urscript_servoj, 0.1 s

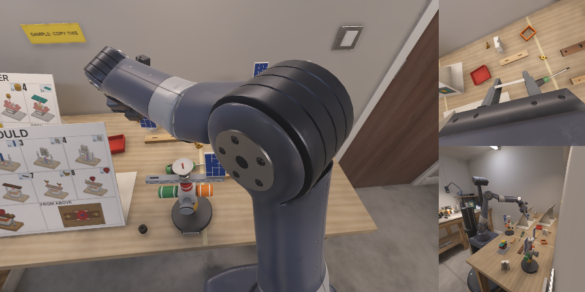R joints -42 25 71 156 -61 54, 515 312 1127, 53 1 -85, -6 -100 -5, 47. Torso joints 484. Base. Head -5 47. Camera 20 148 1510, 68 -6 -73, -9 -100 0
servoj([-0.7412, 0.4313, 1.2470, 2.7303, -1.0586, 0.9499])
rq_move(146)
set_torso([0.484])
set_base([0.000, 0.000, 0.0000])
set_head([-0.0867, 0.8201])

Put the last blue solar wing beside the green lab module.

servoj([-0.7792, 0.3123, 1.3235, 2.7225, -1.1158, 0.9871])
rq_move(168)
set_base([0.000, 0.000, 0.0001])
set_head([-0.0856, 0.8199])
